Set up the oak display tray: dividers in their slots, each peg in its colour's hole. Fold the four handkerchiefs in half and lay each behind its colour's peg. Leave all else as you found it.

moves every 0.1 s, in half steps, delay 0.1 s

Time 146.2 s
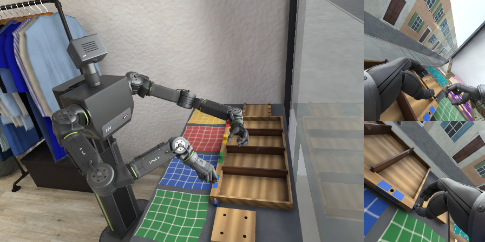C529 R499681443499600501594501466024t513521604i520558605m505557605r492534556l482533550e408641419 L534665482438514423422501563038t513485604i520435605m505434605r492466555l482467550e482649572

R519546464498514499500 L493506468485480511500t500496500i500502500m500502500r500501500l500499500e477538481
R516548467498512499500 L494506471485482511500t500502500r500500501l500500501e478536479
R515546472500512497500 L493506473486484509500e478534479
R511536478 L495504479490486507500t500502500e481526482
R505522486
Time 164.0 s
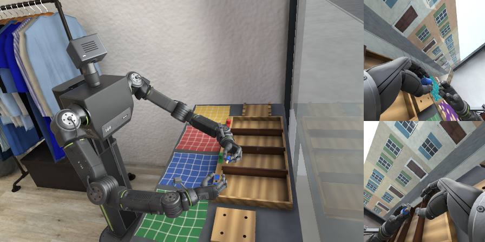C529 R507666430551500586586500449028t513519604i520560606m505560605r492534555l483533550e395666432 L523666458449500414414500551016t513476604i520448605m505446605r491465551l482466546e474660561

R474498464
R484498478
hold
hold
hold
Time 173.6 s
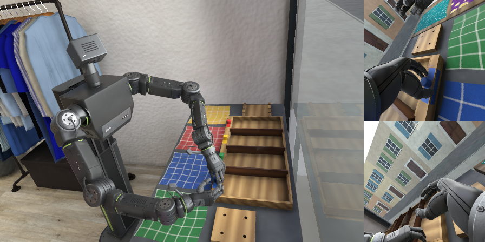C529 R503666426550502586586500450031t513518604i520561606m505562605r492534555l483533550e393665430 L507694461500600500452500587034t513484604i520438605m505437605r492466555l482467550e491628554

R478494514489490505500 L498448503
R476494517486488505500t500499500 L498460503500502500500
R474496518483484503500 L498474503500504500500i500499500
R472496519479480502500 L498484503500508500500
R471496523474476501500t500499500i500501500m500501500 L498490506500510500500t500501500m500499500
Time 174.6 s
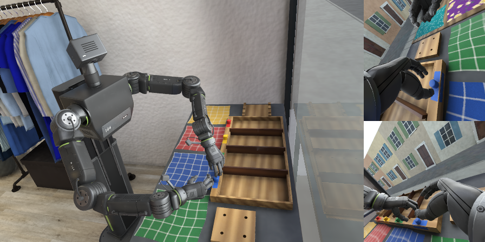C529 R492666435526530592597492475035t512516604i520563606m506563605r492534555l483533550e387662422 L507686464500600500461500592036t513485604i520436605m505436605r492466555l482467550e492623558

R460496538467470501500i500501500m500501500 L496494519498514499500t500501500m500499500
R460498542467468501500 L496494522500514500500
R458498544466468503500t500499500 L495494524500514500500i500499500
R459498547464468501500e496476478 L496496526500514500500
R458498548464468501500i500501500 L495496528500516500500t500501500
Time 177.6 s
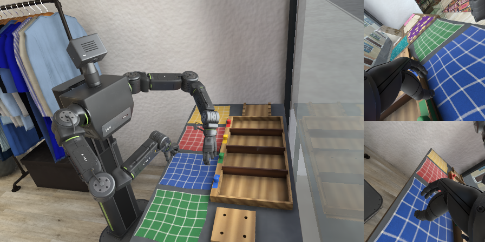C529 R457690501498600501534499594039t512514604i520565606m506565605r492534555l483533550e401656425 L502692490500600499525501597040t512487604i520435605m505435605r492466555l482467550e490625580

R494550518496488495500 L497538500
R495550514498490499500 L498542499
R496546509500492500500 L497544500
R495534506 L497530500
L497518500
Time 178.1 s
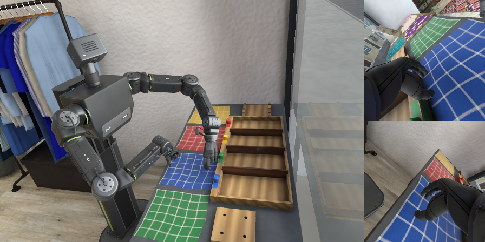C529 R457700504499600500527501596039t512514604i520565606m506565605r492534555l483533550e401659428 L502700490500600499526501596040t512487604i520435605m505435605r492466555l482467550e489629578

hold
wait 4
R498498499
R500498497
hold
hold
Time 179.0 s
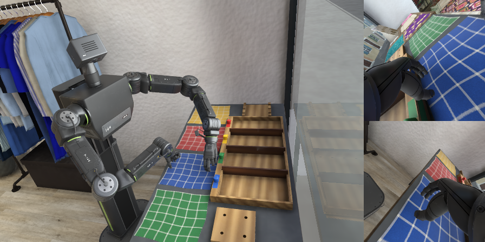C529 R457701504500600500527500596039t512514604i520565606m506565605r492534555l483533550e401659429 L502701490500600499526501596040t512487604i520435605m505435605r492466555l482467550e489630578

hold
R497502500501500498500 L498500499
R497506500 L498504499
R497510500 L498508499
R497512500501500498500 L497512500
R497514500 L497512500
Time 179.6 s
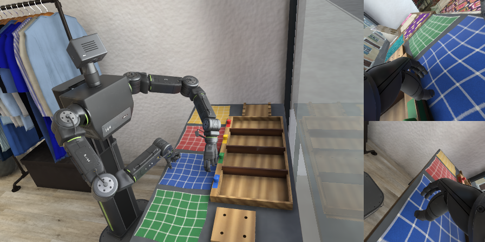C529 R457702504500600500527500596039t512514604i520565606m506565605r492534555l483533550e400660429 L502702490500600499526501596040t512487604i520435605m505435605r492466555l482467550e489631577

R497516500 L497514500497500500500
R497516500503500500500 L498514499
R497514500 L498514499e500506493
R497512500 L498512499
R497510498501500498500 L499510502
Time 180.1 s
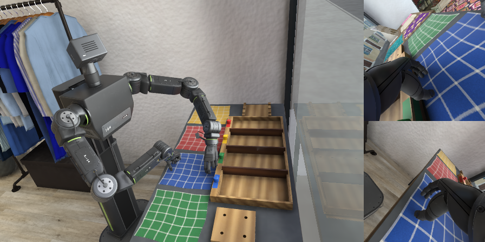C529 R457705504500600502527498596039t512514604i520565606m506565605r492534555l483533550e399661429 L502705490500600498527502596040t512487604i520435605m505435605r492466555l482467550e489632577

R498508499 L499504502500502500500
hold
Rt501499500
hold
Rt501499501i500501500
hold
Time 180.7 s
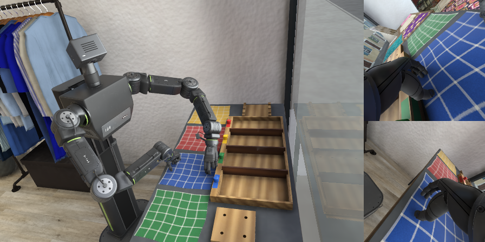C529 R457706504501600502527498596039t512514604i520565606m506565605r492534555l483533550e399661429 L502706490500600498527502596039t512487604i520435605m505435605r492466555l482467550e489632576

R498504499t501502500i500498500m500499500 Lt500497500i500501500m500502500
Rt501510499i499494499m500495499r500500499l500500499 Lt501489499i499505500m500506499r500500499l501500499
Rt501518497i499490499m499491498r500500497l500500498 Lt502480496i499509499m500509497r500500497l501500498
R497504500t502519496i499491498m499492498 Lt502479495i499510498m500509497
Rt502526493i499490498m500490498r500500497l501500498 Lt502479494i499511498m500510498r500500498l501500498
Rt502516496l501500498 Lt499512503i501497501m500496502r500500502l500500502
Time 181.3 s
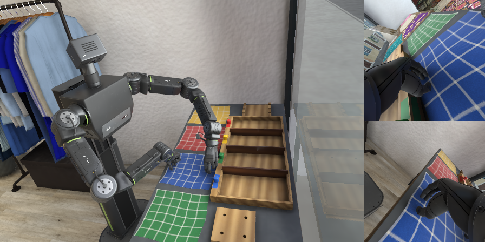C529 R457706504501600502527498596011t514531601i519555604m505555603r492534552l482533548e399662429 L503706490499600498527502596007t515465600i519445603m505446602r492466553l483467548e489633576

Rt499486503i501506501m500506502r500500502l500500502 Lt498517505i501493502m500493503r500500502l500500502
Rt498483505i502507502m500506503r500500502 Lt498514504i501494502m500496502
Ri502508503 Li501498501m500500501r500500501l500500501
Rt499492502i502506502r500500502 Lt499505501i500501500
Rt500498501i500502501 Lt500501501i500501500
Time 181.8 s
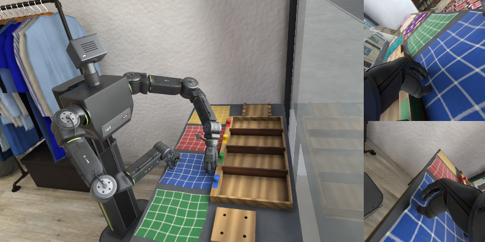C529 R456706504501600502527498596021t513524604i520557605m505558605r492533554l482533550e399661429 L502706490500600498527502596023t513477604i520441605m505442605r492466555l482467550e489632576

Rt500507499i500498499m500496499 Lt500493499i500504499m500503499l500500499
Rt501513497i499495499m500494498r500500498l500500498 Lt501486496i499507498m500507497r500500498l500500498
Rt501514496i499494498m500493497 Lt501482494i499509498m500509497
Rt501511497m500496499r500500497l501500498 L498500499t501488496i499505499m500505498r500500497l501500498
Rt499490503i501502501m500504502r500500502l500500502 Lt499513504i501496502m500496503r500500502l500500501
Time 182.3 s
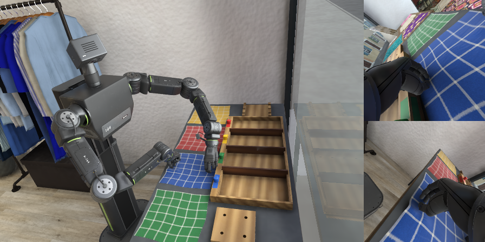C529 R457706504501600502527498596003t514536601i519553604m505551603r492533553l482533548e399662429 L503706490499600498527502596000t514460599i519450603m505450602r492466553l482467548e489633576

Rt499487504i501503502r500500502l500500502 Li501495502m500494503r500500502
Ri501504502 Li501495502
Rt500492502 Li501496501l500500501
Rt500492501i501505501 Lt500506501
Rt500491501 Lt500506501
R498500499t500491501i501505501 L497498500t499507501
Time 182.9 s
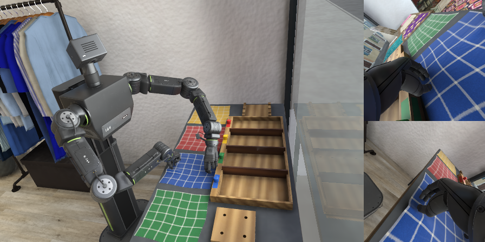C529 R457706504501600502527498596015t513527604i520554605m505556605r492533555l482533550e399662429 L502706490500600498527502596017t513474604i520444606m505444605r492466555l482468550e489632576

Rt500491502i501505501
Rt500492502i500505501 Lt499507501i500499500
Li500501500
L500500500t500504500
hold
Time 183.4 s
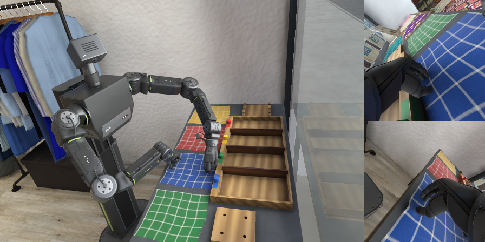C529 R457705504501600502527498596022t513523605i520558606m505556605r492533555l482533550e399661429 L502705490500600498527502596022t512479605i520444606m505444605r492466555l482467550e489632577

R498502499i500499500
Ri500498500
Rt500503499i500496499m500498499 Lt500498500i499502499m500501500
R498504499t501513497i499492498m500494498r500501499l500500499 L497502500t501489498i499507498m500505498l500500499
Rt502524491i498487496m500489496r500500498l500500498 L497504500t502477492i498513496m499511495r500500498l501500498
R497504500t504534484i498484494m499485494r500500497 Lt504467484i498517493m499516492
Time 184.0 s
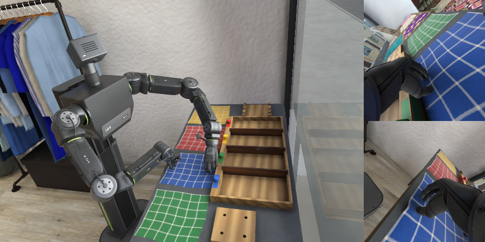C529 R457706504501600502527498596011t513528604i519552605m505552604r492534554l482533549e399662429 L503706490500600498527502596013t513474604i519449604m505447604r492466555l482467549e489632576

Rt503526486i498486495m499488494l501500498 Lt503473486i498514494m499513494r500500497l501500498
R497500500t499486506i501504502m500505504r499500503l500500502 Lt499512506i501495503m501494505r500500502l500500502
Rt499491504i500501501m501504503r499500503l500500502 Lt500507504i499499501m501495504r499500502l500500501
Rt499485506i501504502m501507504r500500502 Lt499513505i500495502m501493504r499500502l500500502
Rt499494503i501502502m501501502r500500501l500500501 Lt499505503i501498502m500499502r500500501
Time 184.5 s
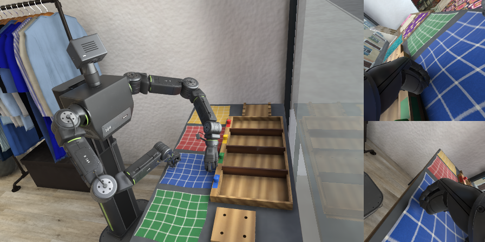C529 R457706504501600502527498596000t513535602i519547604m505547604r491533555l482533550e399662429 L502706490500600498527502596000t513465602i519454604m505453604r492467555l482468549e489633576

Rt500499501i501503501m500500501 Lt500501501i501498501m500499501
Rt501509497i500498499m500495498r500501498l500500499 Lt501490497i500503499m500504498r500499498l500499499
Rt501514495i499495498m499493497r500500497l501500498 Lt502483493i499507497m500508496r500500497l500500498
Rt502515494i499494498m499493497 Lt502483493i498508497m499508496
Rt503520489i498489495m499490494r500500498l501500498 Lt503478487i497513494m499511494r500500498l501500498
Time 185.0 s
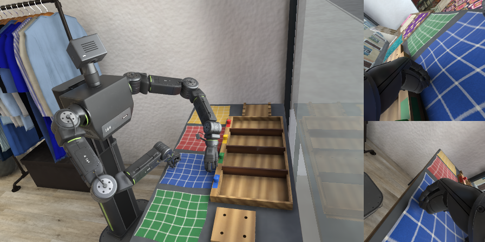C529 R457706504501600502527498596000t513540601i519547604m505544604r492534553l482533549e399662429 L502706490499600498527502596000t514460601i520454604m505456603r492466553l482467548e489633576

Rt504524484i497485493m499487492r500500498l501500498 Lt499508503i500499501m500498502r500500503l500500502
Rt499494504i501498501m501500503r500500503l500500502 Lt499506504i501502501m501499503
Ri503499501 Lm501499503
Rt499495504i504498501m501501504 Lt499500502i501504501m501502502
Rt499499502i501495500m500498501 Lt499497501i500505500m500504501
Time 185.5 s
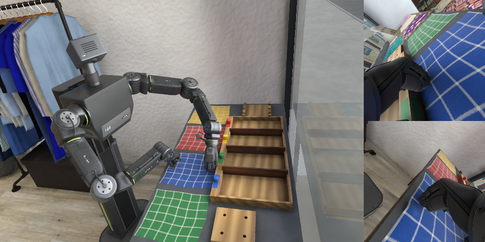C529 R457706504501600502527498596000t514540603i519548605m505540604r492533555l482533550e399661429 L503706490499600498527502596000t513463604i520455605m505457605r492466556l482467550e489632576

Rt498501501i500494500 Lt499496500i500506499m500505500
Ri500493499 Lt500491497i498506498m499504498r500500499
Rt499503499i500492498 Lt502474489i496513494m498512493r500500498l500499498
Rt501518493i497489496m499493496r500501499l500500499 Lt505463479i493519491m498518489r500500497l501500498
Rt503531483i494483492m498487491r500500497l500500498 Lt506462476i494521489m497517489l501500498
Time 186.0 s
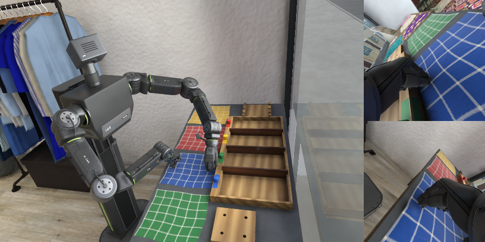C529 R457706504501600502527498596000t514539605i521544606m505538605r492533555l482533550e399662429 L502706490500600498527502596000t513461605i518457606m505461605r492466554l482467549e489632577

R498500499500500500500t505538475i493480489m497484488l501500498 L498498499r500500498l501500498
Rt504537476r500500498l501500498 Lr500500498
Rt505530479i493482490m498490493r500500498l501500498 Li493517490m497516488r500500498l500500498
R498498499t505524482m499495497r500500498l500500498 Lr500500498l500500498
Rt505523483r500500498l500500498 Lr500500498
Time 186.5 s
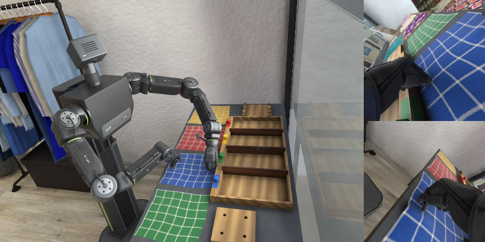C529 R457706504501600502527498596000t513553599i520539604m504528598r492534552l483533547e399662429 L503706490499600498527502596000t513458604i520461605m505462605r492467551l482467546e489632577

Ri494485492r500500498l500500498 Li493516491m497517488r500500498l500500498
Rt505522484m499494496r500500498 Lr500499498l500499498
Rr500501498l500501498
Rt500486505i500502501m502513506l500501499
Rt499483506i500502500m501513506r500501502l500501502 Lr499499499l500499499
Ri500501499r500500504l500500504
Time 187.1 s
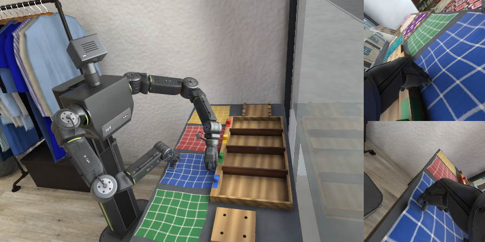C529 R457706504501600502527498596000t514551600i521542605m504531600r492534548l482534544e399662429 L503706490499600498527502596000t513457604i521460605m505461605r492466548l482466543e489632577

Rt502518490i495486493m498495497r499500502l500500502
Rt504527482i494482491m498490493r499501499l500501499 Lr500499499
Rm498491494r500500498
Rt506523483i495483492m499493496r500501498l500501498
Rt500484506i502502500m501513506r500501500l500499500 Lr500499500
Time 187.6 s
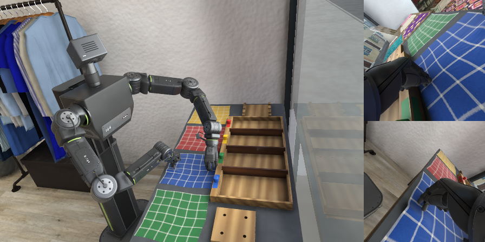C529 R457706504501600502527498596000t512553599i519540605m504529599r492535549l482535545e399662429 L503706490499600498527502596000t513457604i521460605m505461605r492464547l482465542e489632577

Rt499483506r500500503l501499502
Rm500512504r500499504l501499504
Rt502518490i496487493m498494496r500499501l500500501
Rt504528481i494483491m497487492r500500498l500500498
Ri496483491m497488493l500500498
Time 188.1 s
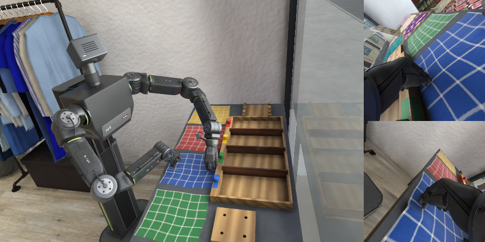C529 R457706504501600502527498596000t511551601i517541604m504531599r492534551l482534546e399662429 L503706490499600498527502596000t513457604i521460605m505461605r492464547l482465542e489632577

Rt500486504i504501500m500511505r500500499
Rt499484505m500513505r500500502l500500502
Rt498484505r500499504l500500503
Rt499492502i500498498m499507502r500500501l500500501
Rt498493503i501500499m499504502
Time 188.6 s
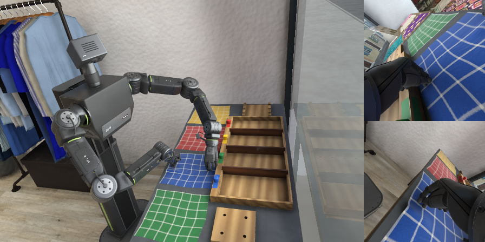C529 R457706504501600502527498596000t513548601i521540603m504537600r492534553l482533548e399662429 L503706490499600498527502596000t513457604i521460605m505461605r492464547l482465542e489632577

Rt498492503m499504502r500501498l501500499
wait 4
Rl500500499
hold
Rm500503502
hold
hold
hold
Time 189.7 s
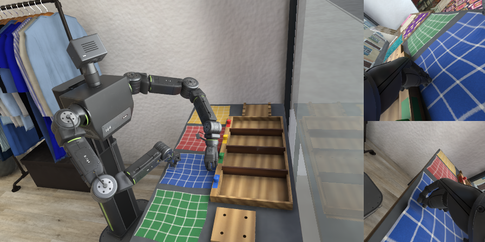C529 R457706504501600502527498596000t513547602i522540603m504538600r492535551l482534546e399662429 L503706490499600498527502596000t513457604i521460605m505461605r492464547l482465542e489632577

hold
hold
Rm500503501
hold
Ri501501501
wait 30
Ri500501500
hold
hold
hold
hold
hold
hold
hold
hold
hold
hold
Rt497493503
hold
hold
hold
Rl500500501
Rr500500501
Rm500503502
hold
hold
hold
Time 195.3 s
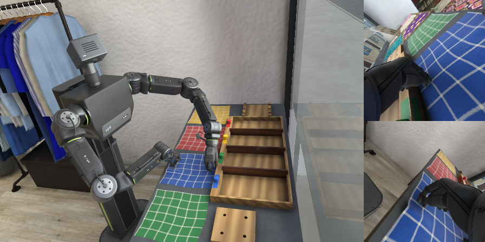C529 R457706504501600502527498596000t513546602i522541602m504538600r492535552l482534547e399662429 L503706490499600498527502596000t513457604i521460605m505461605r492464547l482465542e489632577

Rt497492502
hold
Rt497493502
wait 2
Rr500500499
Rl500500499
hold
Ri501501501
Rl501500500
hold
Rt496492502r500500501l500500501
hold
Rt496494502
hold
Rr500500499
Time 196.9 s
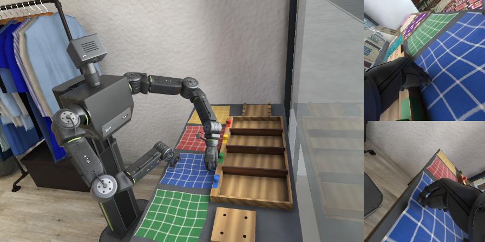C529 R457706504501600502527498596000t513546602i522541603m504538600r492535552l482534547e399662429 L503706490499600498527502596000t513457604i521460605m505461605r492464547l482465542e489632577

Rt496493502m500504502l501500499
Rt496492502r499500500l501500500
Rr500500501
Rt497494502m500503502l500500501
hold
Rr500500499l500500499
hold
Rt496492503m499504502
Rr500500501l500500501
hold
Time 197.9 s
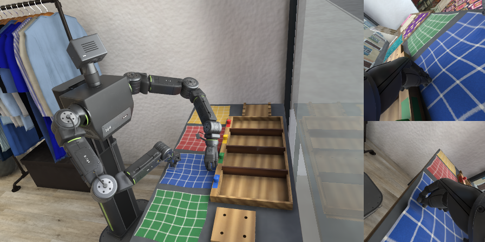C529 R457706504501600502527498596000t513545603i522541603m504538600r492535552l482534547e399662429 L503706490499600498527502596000t513457604i521460605m505461605r492464547l482465542e489632577

Rt497493502i500501500m500504502
hold
hold
hold
Rt497494502
Ri500499500
Ri500499500
Rt497493502i499500500
Ri500501500
hold
hold
hold
Rt497494502
hold
hold
Rt497493502
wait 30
Ri500499499m499503502
R498494499t496492502 L497494500t504470482i494514493m498514490r500500501l500500501
R498488499t496490502i500502500m500505502r500500501l500500501 L496490499t502483492i496508497m499508495r500502503l500500502
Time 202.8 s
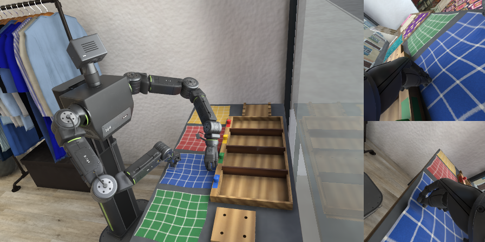C529 R457706504501600502527498596000t513545603i522541602m504538600r492535552l482534547e399661429 L503706490499600498527502596000t513457604i521460605m505461605r492464547l482465543e489632577

R500484500t497484503i501509501m499512503r500500502 L494486501t500505499i499497499m500495499r500501504l501502506
R501482498t496486503i502506501m500509503l500500501 L493484503t499506501i500499500m501497500r500502506l500501504
R504482498t496482503i501508501m500512503l500500501 L489484505t500510501i500495500m501492501l500501502
R508484496t498491501i500503501m500505501r500499501 L485484507t499508501i500498500m500495501r500501504l500500501
R509488494t501491500i498507501m501508501 L484488506t499513501i500493500m500490501r500500502l500500501
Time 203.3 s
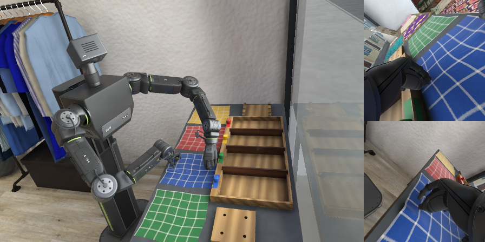C529 R458702504501600502527498596008t509529605i523550603m504550603r492534554l482533549e400660429 L501703491500600498527502596000t514463604i520454606m505456605r492466554l482467548e489631578

R509492494t501489500i499510501m501511501l501499501 L484490506t499515500i500489500m500487501
R508496496t501485500i499515501m501515501r500500501 L488494503t500516500i500485500m500485500l500500501
Rt501483500i499517501m501517501 Lt500517500i499483500m500483500
R501498498i498513500 L494498501t500517501i499484500m500484500
Rt501493499 Ll501500501
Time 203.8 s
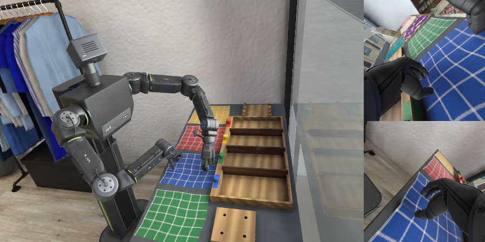C529 R460702503501600502527498596048t511509606i521570605m505570605r492534556l482533550e401660429 L500702491500600498527502596042t512487605i520433606m505433605r492466555l482467549e489630580

Ri499502500 Lt500506500
Rt501499499
hold
Lt500501500i500499500
Lt500504500i500495500m500497500r500501504l500501501
Lt500510500i499491500m499491500r499499521l501503511
Lt500514499i498486499m499486500r497477542l499493531
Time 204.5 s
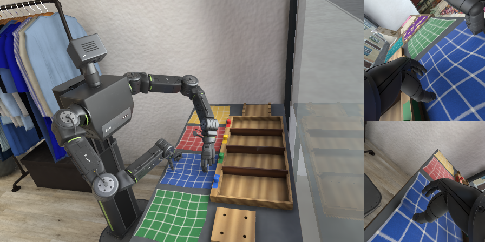C529 R460702503501600502527498596053t512506604i520572605m505572605r492534556l482533550e401660429 L499702491499600498527502596057t512496605i519425606m505426605r492467558l482468551e489630580

Lt500513498i498490499m498486499r498451541l496466539
Li499493499m499491500r499451523l493448524
Lr500471505l495457505
Lm500499500r500486498l499478495
Lr500492498l500492496
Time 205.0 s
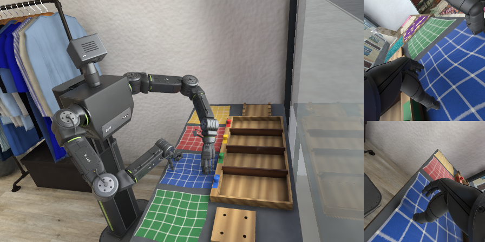C529 R460702503501600502527498596053t512506604i520572605m505572605r492534556l482533550e401660429 L499702491499600498527502596081t512510603i518411604m503410606r490417604l476419589e489630580

Ll500495497
hold
Rt500499500i499502500
Rt500494501i499507501m500504501r500499507l500499503
Rt500488500i498513500m499511501r498506530l501499517
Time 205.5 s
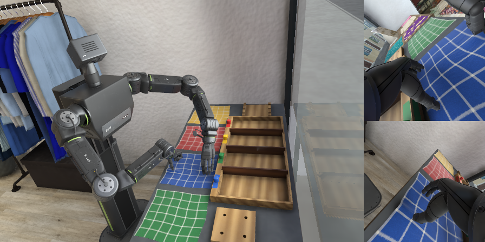C529 R460702503501600502527498596054t512506604i520573605m505572605r492534556l482532550e401660429 L499702491499600498527502596081t512510603i518411604m503411605r490410602l477414587e489630580

Rt501486499i498512499m499515500r496531544l498515536
Rt501489498i499508498m498513499r496548536l494545535
Ri499505499r499543516l492552517
Rr502529501l495538499
Ri500501500m500501500r501514498l500515495
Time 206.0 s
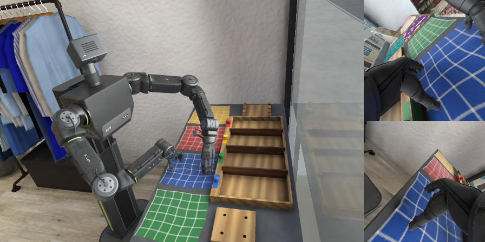C529 R460702503501600502527498596081t513490603i518589604m503589605r488580604l476577590e401660429 L499702491499600498527502596081t512510603i518411604m503411605r490410602l477413586e489630580

Rl501505497
Rl501503498
Rl500502499
Rl501500500
Rl500500501
Rl500501500
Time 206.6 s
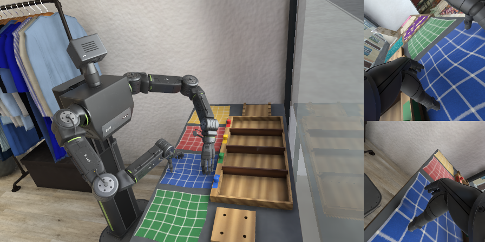C529 R460702503501600502527498596081t513489603i518589604m503590605r489590602l477587586e401660429 L499702491499600498527502596081t512510603i518411604m503411605r490410602l477413586e489630580

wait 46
R497500500 L497500500
R497504500 L497502500
R497506500 L497506500
R497508500 L498506499
R498508499 L498508499
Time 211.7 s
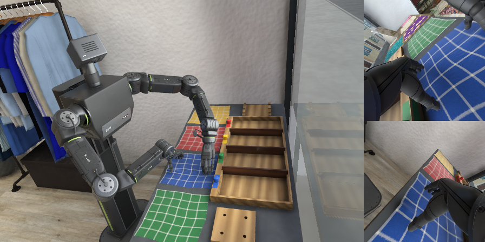C529 R460702503501600502527498596081t513489603i518589604m503590605r489590602l476588586e401660429 L499703492499600498527502596081t512510603i518411604m503411605r490410602l477413586e489630579

R498510499 L497508500
R497510500 L497510500
R497510500 L497510500
R497510500 L497510500
R498508499 L498508499
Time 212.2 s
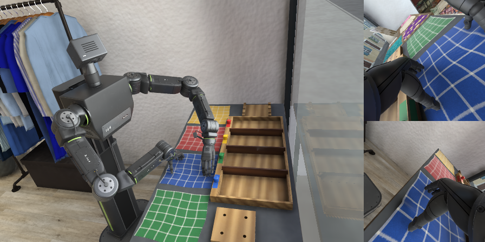C529 R460704503501600502527498596081t513489603i518589604m503590605r489590602l476588586e400661430 L499705492499600498527502596081t512510603i518411604m503411605r490410602l477413586e489632579

R498508499 L498506499
R497506500 L498504499
R497504500 L497504500
hold
L497500500
